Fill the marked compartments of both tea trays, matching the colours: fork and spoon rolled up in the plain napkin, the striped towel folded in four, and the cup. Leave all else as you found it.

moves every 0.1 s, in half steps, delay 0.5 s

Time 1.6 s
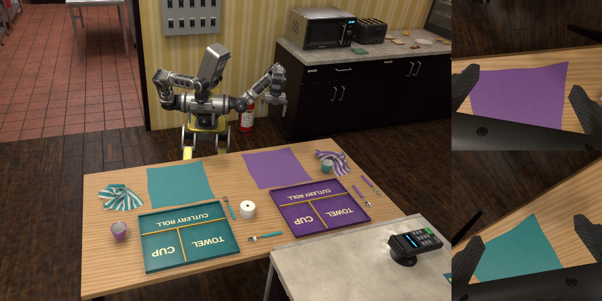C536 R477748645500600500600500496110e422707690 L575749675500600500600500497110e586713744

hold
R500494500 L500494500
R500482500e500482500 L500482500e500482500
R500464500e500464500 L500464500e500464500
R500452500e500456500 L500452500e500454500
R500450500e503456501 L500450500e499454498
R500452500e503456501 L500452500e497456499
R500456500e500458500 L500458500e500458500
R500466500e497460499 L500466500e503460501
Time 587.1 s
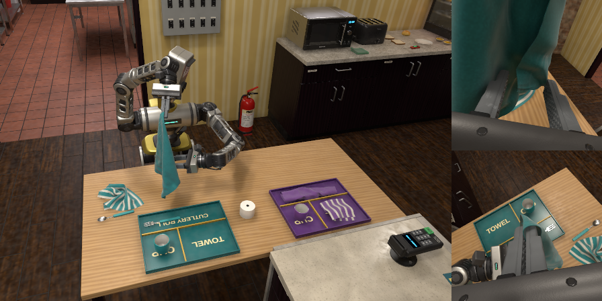C536 R445683547496569428400500505002e392681615 L446740550401514506506500600044e520757612

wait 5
L499500503500500500495
L497500504
L498500505500498500495
L498500505
L500500504500500500495
L500500504
L498500505500500500495
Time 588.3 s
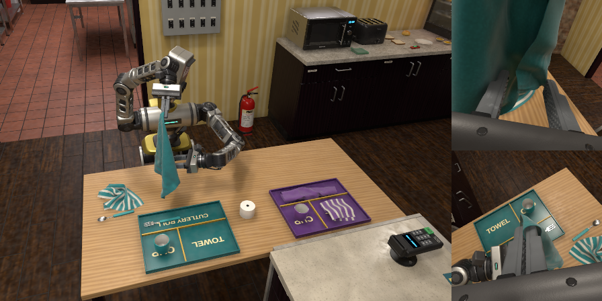C536 R445683547496569428400500505002e392681615 L446740551401514506506500600039e521758612

L498500505
L498502505500500500495
L500502504
L499500503500500500495
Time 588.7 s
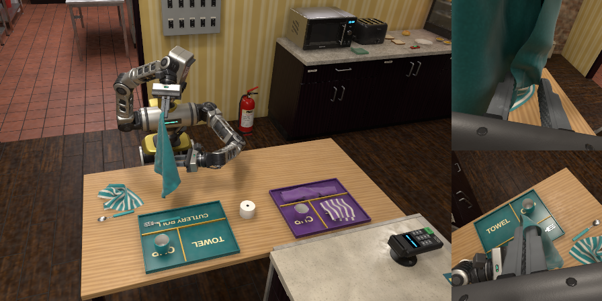C536 R445683547496569428400500505002e392681615 L446740552401514506506500600029e522758613

hold
L500500500500500500495
hold
L500500500500502500497
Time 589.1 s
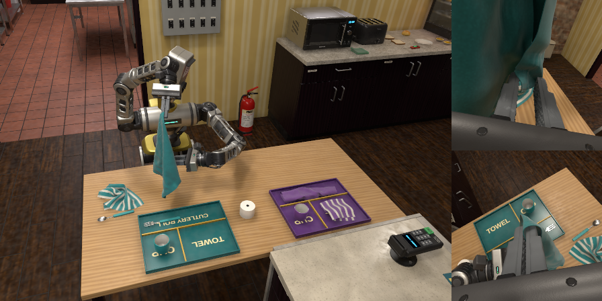C536 R445683547496569428400500505002e392681615 L446741553401514506506500600019e523759613

hold
L500500500500500500497
hold
hold
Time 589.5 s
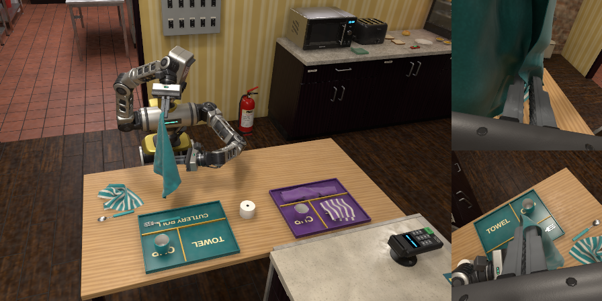C536 R445683547496569428400500505002e392681615 L445740553401514505506500600008e523759613

L500500500500500500504
hold
hold
hold
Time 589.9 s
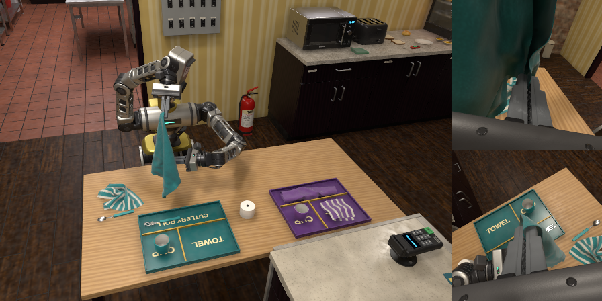C536 R445683547496569428400500505002e392681615 L446740553401514506506500600002e523759613

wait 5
R498500501501496502500 L505498504499498498500
R496502505503490501500 L511496508499498494500
R491504509504480500500 L520494512500496488500
R486504512505472502500 L526492518500494484500
R486506512507468501500 L531492522501492481500
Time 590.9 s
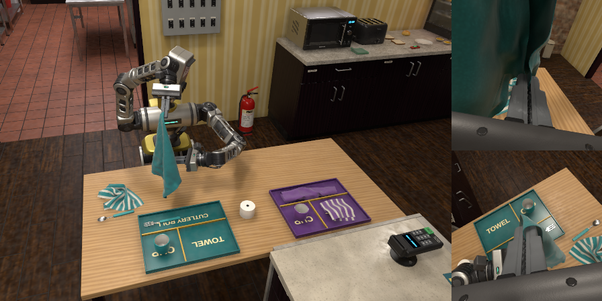C536 R445683547496569428400500505002e392681615 L446741553401514506506500600002e523759613

R487508514508468502500 L533492523500492479500
R485508515508466502500 L534490520500494479500
R485506515508464502500 L535490522500494479500
R485506515510466501500 L535490522500492479500
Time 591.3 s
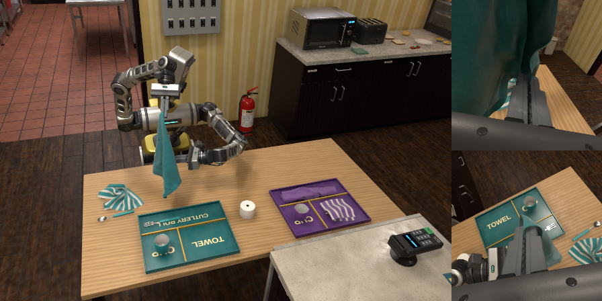C536 R444683548503571429400499495002e385680614 L449740555402520503503500600002e527756616

R485508515508466502500 L535490522500492479500e529462527
R485510518508466502500 L533488523502494478500e523462524
R482512517508466502500 L532486524502494478500
R484516516507466505500 L529484527502494478500
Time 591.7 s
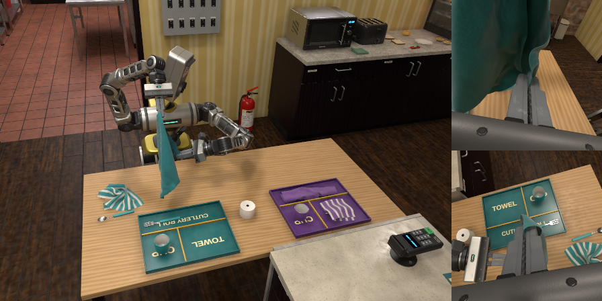C536 R441685552521575437406498466002e373682611 L457737560407537497497500600002e534750620

R484520516507464508500 L527482528503492477500
R482522517507464508500 L528480530503492477500
R480522518506466506500 L527480528503494477500
R480522518506466506500 L526480529503494477500
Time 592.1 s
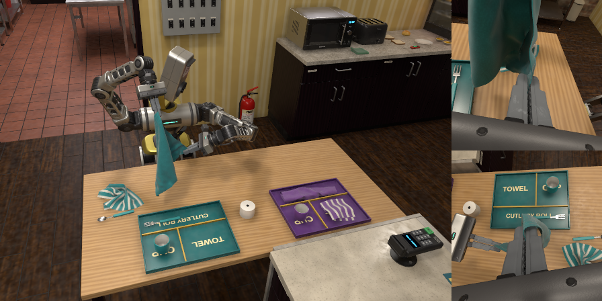C536 R438687555533578447416499446002e365685608 L463735565413549493492500600002e539743625

R480524518505466509500 L525480532503494477500
R480522518505466509500e481514490 L527480531503494477500
R480522518507466508500e483512491 L528480530503494477500
R479522521505466509500 L527482531502496478500
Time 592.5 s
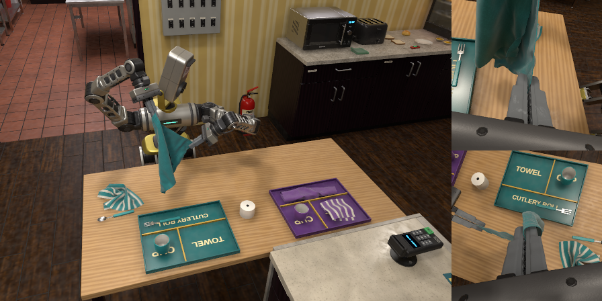C536 R434691558541582461433499426002e358690604 L470731571423563490487500599002e541735629

R478524522502468508500 L521482534503496480500
R478522526499468507500 L516484537502498483500
R475522530498466508500 L513484539498500485500
R475522533495466507500 L512484542498500485500
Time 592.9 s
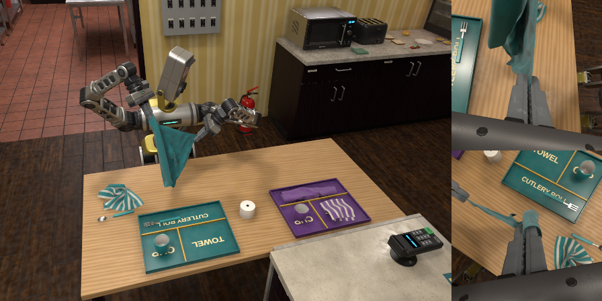C536 R429697563545586478457499410002e354693601 L476726579437577488482500598002e542728633

R475524533493468508500 L510484543498500485500
R475524533493468508500 L510484543499500487500e505472529
R478522535495466507500 L508482543498502488500e505464538
R482524538495466507500 L503484542496502489500e503466535
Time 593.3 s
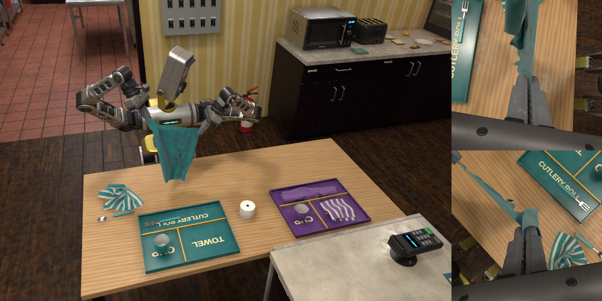C536 R426701569546588489479498402002e349697599 L478722585446583487480502598002e542722636

R481526536494466506500 L504484539498500488500e501470531
R483524535496468505500 L503484537499500489500e500474528
R485522531497470506500 L503484535499502489500e499476526
R490516524497476504500 L503488526498502492500e497480523
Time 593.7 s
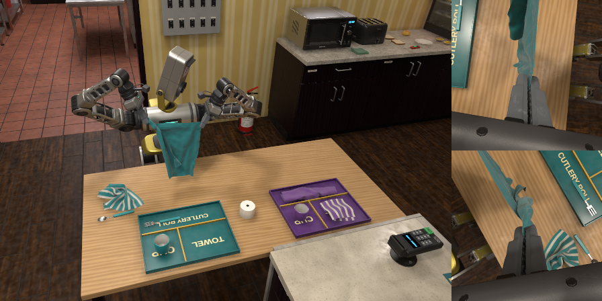C536 R422707576543590496505493400002e344702598 L480719594455588486480505598002e543716642

R493510516499486503500 L501494518500500496500e498486517
R495504507499494503500 Le499492510
L501498502
hold
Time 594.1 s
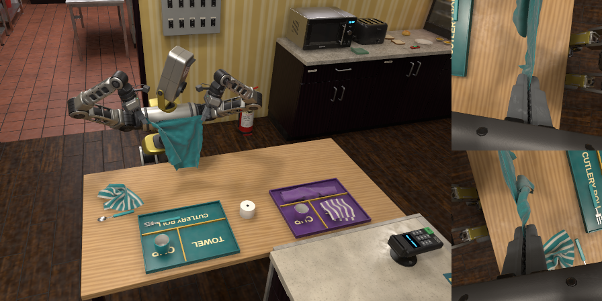C536 R417712584539592503532490406002e340705598 L480715604464592484482510598002e543710648

R499500498
hold
hold
hold
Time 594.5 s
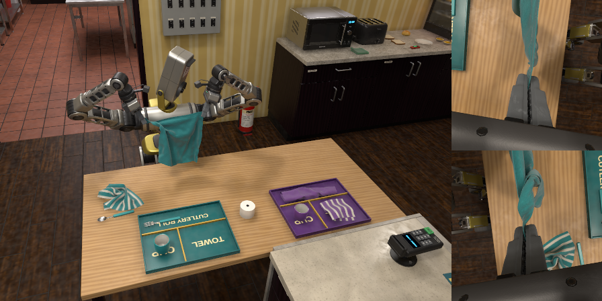C536 R416714587537593505538490408002e340706598 L481714606466593484482510598002e543708651

hold
hold
R500500500500498500500
hold
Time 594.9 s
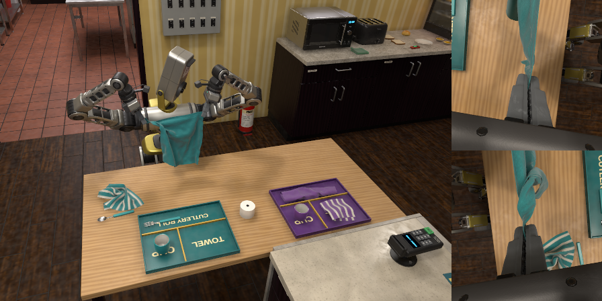C536 R416714586537593505538490408002e340706598 L481714606465592484482510598002e543708651

hold
hold
hold
hold
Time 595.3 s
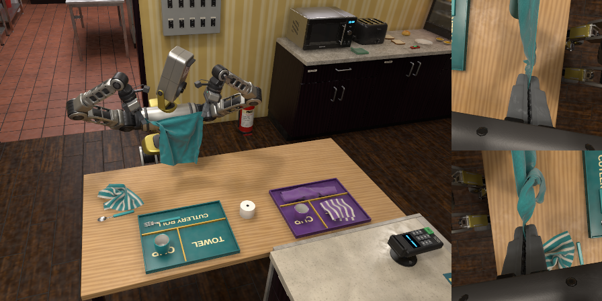C536 R416714586537593506539490408002e340706598 L481714606465592484482510598002e543708651

hold
hold
hold
hold
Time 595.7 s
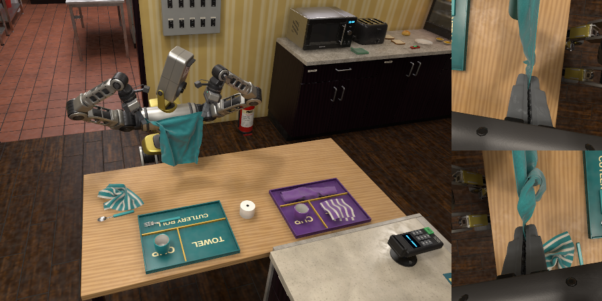C536 R416714586537593506539490409002e340706598 L481714606465592484482510598002e543708651

hold
hold
hold
hold
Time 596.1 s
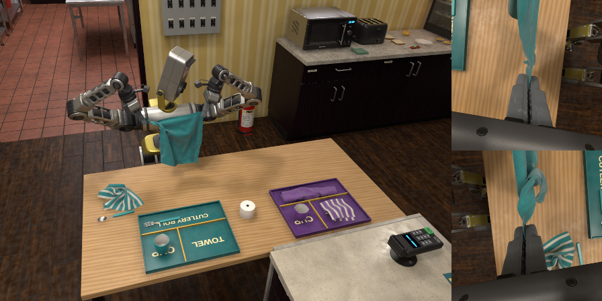C536 R416714586537593506539490409002e340706598 L481714606465592484482510598002e543708651

hold
hold
hold
hold
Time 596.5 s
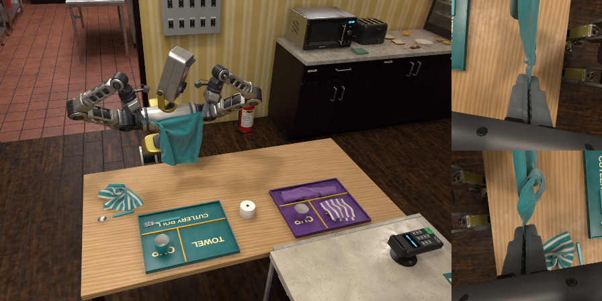C536 R416714586537593506539490409002e340706598 L481714606465592484482510598002e543708651

hold
hold
hold
hold
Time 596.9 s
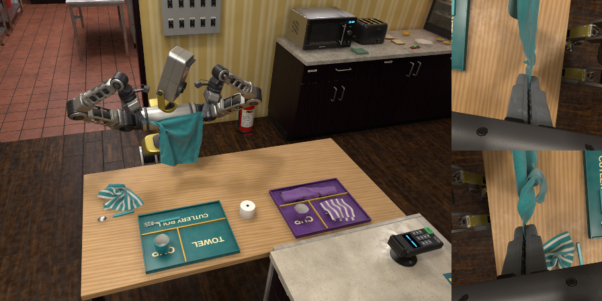C536 R416714586537593506539490409002e340706598 L481714606465592484482510598002e543708651

hold
hold
hold
hold
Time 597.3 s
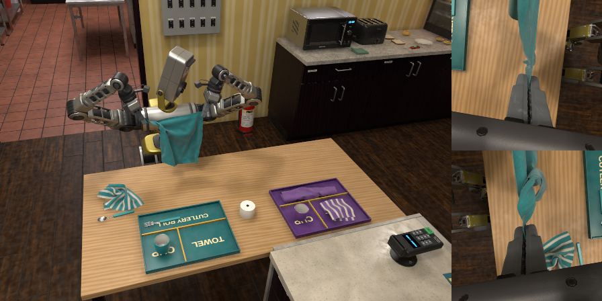C536 R416714586537593506539490409002e340706598 L481714606465592484482510598002e543708651

hold
hold
hold
hold
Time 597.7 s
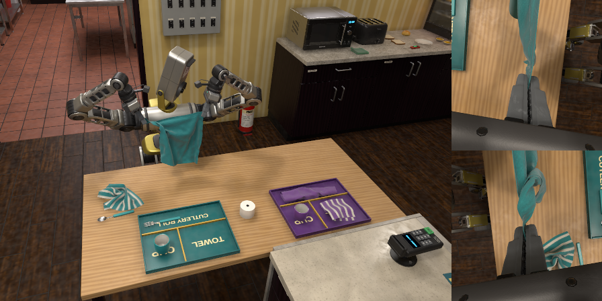C536 R416714586537593506539490409002e340706598 L481714606465592484482510598002e543708651

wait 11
R499500503503506501500
R499500503504512500500 L499500503
R497500504508518502500 L498500505498502501500
R497500506513526502500 L498500508
R498500508515532503500 L498500508500502500500
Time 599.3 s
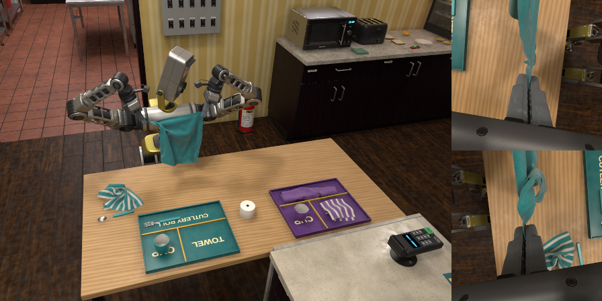C536 R416714586537593506539490408002e340706598 L481714606465592484482510598002e543708651

R498502508517534502500e493492513 L498500508499504498500
R498500508517534502500 L498500508
R496500509515534503500 L498500508500502500500
R498500508515534503500 L498500508
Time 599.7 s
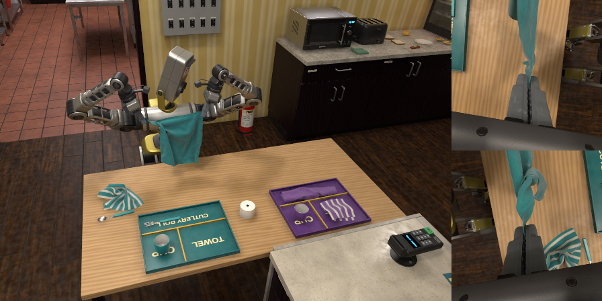C536 R416714588537593506523498403002e339705599 L480714607465592484483511598002e543709651

R498500508517534502500 L498502508500502500500
R498500508517534502500 L498500508498504501500
R498500508515534503500 L498500508
R498500508515534503500 L498500508500502500500
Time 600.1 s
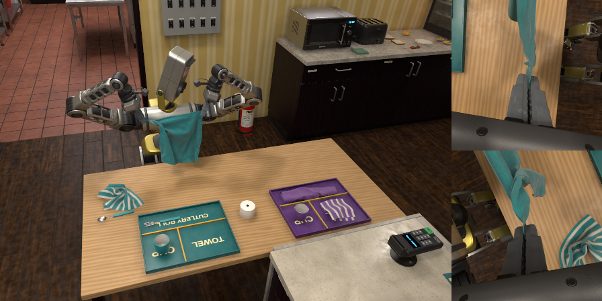C536 R416714589537592508501508400002e338704601 L480714609465592484485511598002e543709652

R498502508515534503500e492494514 L499500510500502500500
R496502509515534503500 L498500508500504500500
R496500509515534503500 L499500507
R497500506516534505500 L499502507500502500500
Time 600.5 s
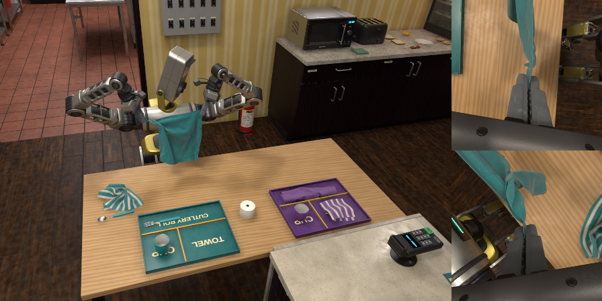C536 R415714591538592510475520405002e337703603 L479714610464592484487512598002e544709652

R497500506516534505500 L499500510498502501500
R498500508515534503500 L499500510498504501500
R498500508515534503500 L498500508
R497500506515534506500e497502502 L498500508500502500500
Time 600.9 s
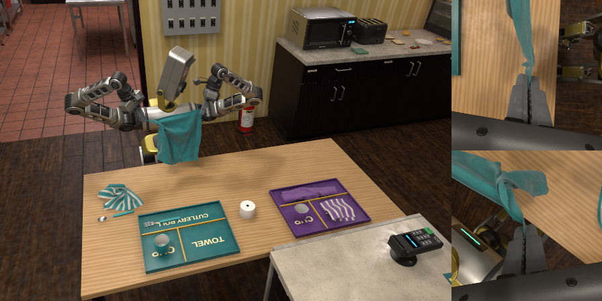C536 R415714593539592511451530418002e335703605 L479714612464592485489511599002e544709653

R498500508515536506500 L498500508500502500500
R498500508515536506500 L498500508500502500500
R496500509514534504500e496506497 L498500508500504500500
R496500509514534504500 L499500510
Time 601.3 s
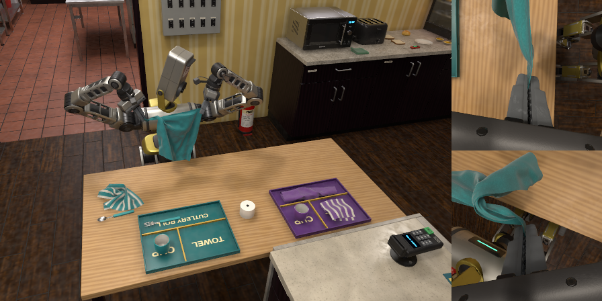C536 R414714595539591512429538440002e334702607 L478714614463592485491512599002e545709653

R497500506516534505500 L499500507498502501500
R497500506515534506500e499504498 L500500509498502501500
R498500508515536506500 L499500510500504500500
R495500507515536506500 L498500508
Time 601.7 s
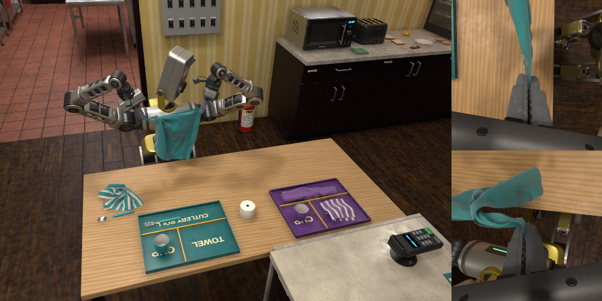C536 R414714597539591511417540462002e333702607 L477714616463592486492512599002e545709654

R495500507515536506500e496504500 L499500510500502500500
R495500507515534506500e496508493 L499500510500502500500
R494502506515534506500 L500500509500504500500
R494502506515536506500 L500500509
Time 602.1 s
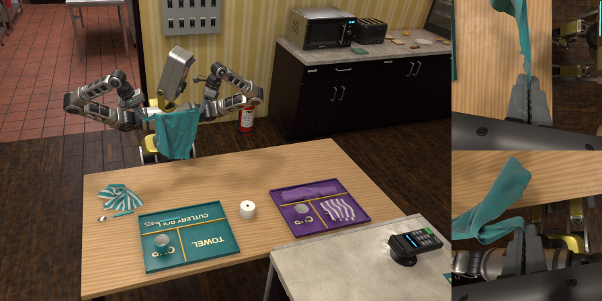C536 R413714598539591512409540489002e333703607 L477714618462591486494513599002e545710655

R495500507515536506500e496506497 L500500509500502500500
R495500507515536506500 L500500509498504501500
R494500506515536506500 L500500509
R492500507515534506500 L501500511
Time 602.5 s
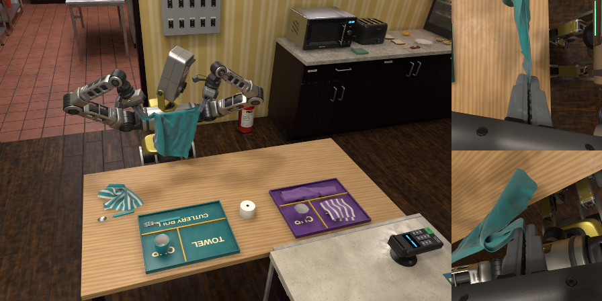C536 R413714600539591512409537517002e332704607 L476715619462591486496513599002e546710655

R492500507515534506500e497504499 L503498510500502500500
R492502507515536506500e498506497 L503498510500504500500
R491502505514536508500 L503500510
R491500505514536508500e497502499 L503500510499504498500
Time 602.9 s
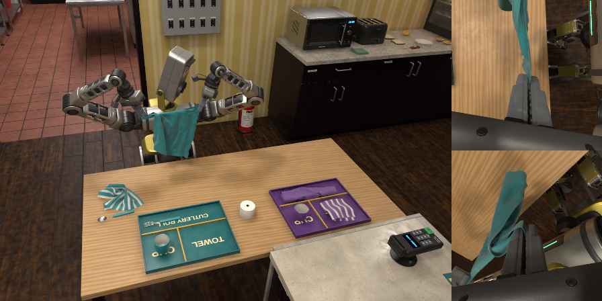C536 R412714602540591512417530548002e332704608 L475715621460591486498514599002e546710656

R491500505514536508500e498504497 L504498511
R491502505516536507500 L504500511
R491502505516536507500 L504500511502502499500
R490500503513536507500 L504498511502504499500
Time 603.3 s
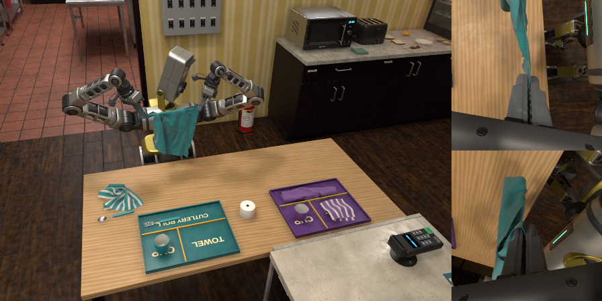C536 R412715604540591512430522568002e331705608 L475715623460591487499514599002e546711656

R489500504511532508500 L505498509500504500500
R489502501508524507500 L507500508
R490502499506516506500 L507500505
R489500497501510506500 L507498505501502497500
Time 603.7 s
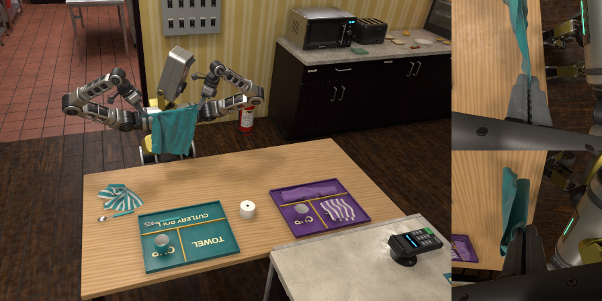C536 R412715606540591513449510585002e330705608 L474715625460590487501515599002e546711657

R491500496
hold
hold
hold
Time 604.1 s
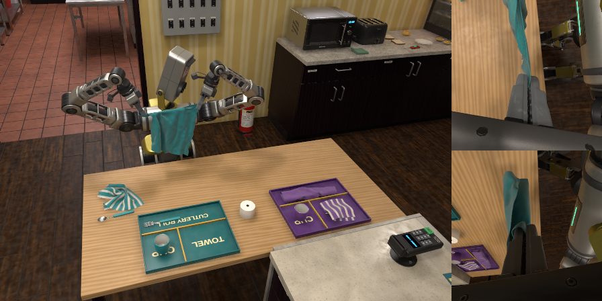C536 R411715607541590513465502594002e330705610 L473715626459590487502515599002e547711657

hold
hold
hold
hold
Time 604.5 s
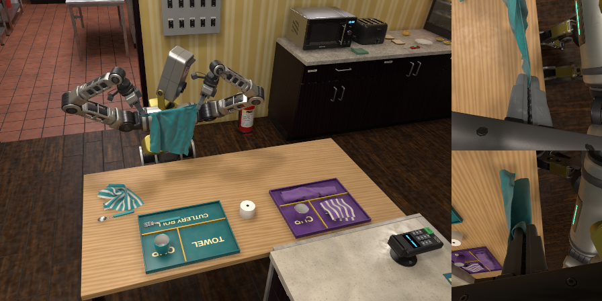C536 R412715607540591512466502594002e330704610 L473715626459590487503515599002e547711657

hold
hold
hold
hold
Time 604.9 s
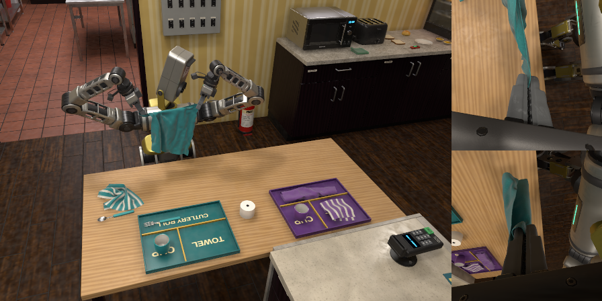C536 R412715607540591512466502594002e330704610 L473715626459590487503515599002e547711657

hold
hold
hold
hold
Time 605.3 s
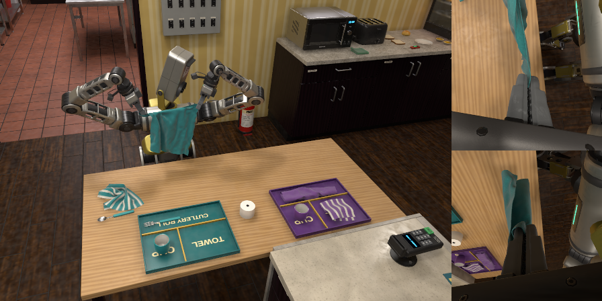C536 R412715607540591512466502594002e330704610 L473715626459590487503515599002e547711657

hold
hold
hold
hold
hold
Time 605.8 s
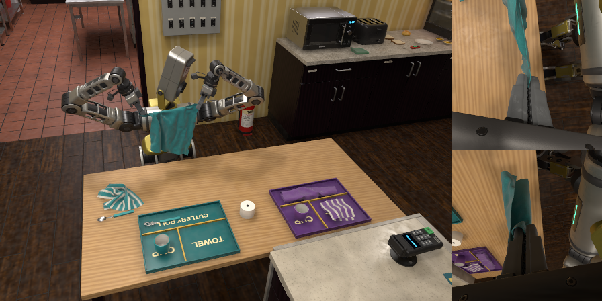C536 R412715607540591512466502594002e330704610 L473715626459590487503515599002e547711657

hold
hold
hold
R491502496497496504500
R491502496493490504500 L508500502501500497500
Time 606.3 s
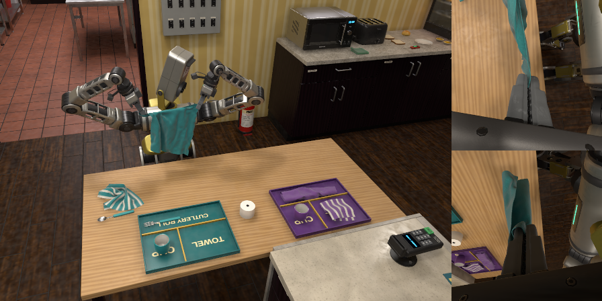C536 R412715607540591512466502594002e330704610 L473715626459590487503515599002e547711657

R491502496489480504500 L508500502500500496500
R494502497486472503500 L508500502500500496500
R495502496483468503500 L508500502500500496500
R495502496482466501500 L508500502500500496500
R495502496482464501500 L508498502500500496500
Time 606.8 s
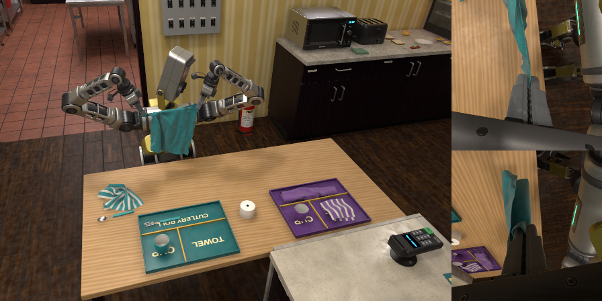C536 R411715607540591512462504593002e330704610 L473715626459590487502515599002e547711657

R495502496483464503500e505498497 L507498501500500496500
R495502496483464503500 L505500502499498494500
R496502497482464501500 L505500502
R496502497482464501500 L505500502500500496500
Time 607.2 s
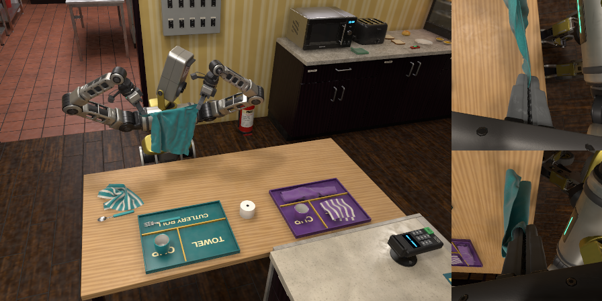C536 R412715607538592512442514580002e331705608 L474715626461591486502516599002e546710657

R496502497483464503500 L504500500502500495500
R495500498483462503500 L503500501502498495500
R495500498484462500500 L503500501
R497502499484462500500 L504500503500498496500
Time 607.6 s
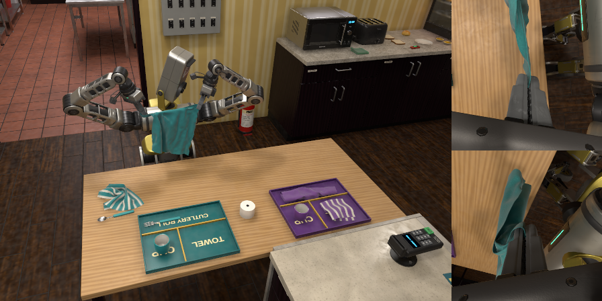C536 R412715607536593510423523560002e333705606 L474715626464592485502517599002e546709657

R497502499485462502500
R497502499485462502500 L503502501500498496500
R496500497484462500500
R496500497484462500500e503500496 L502500499500500496500
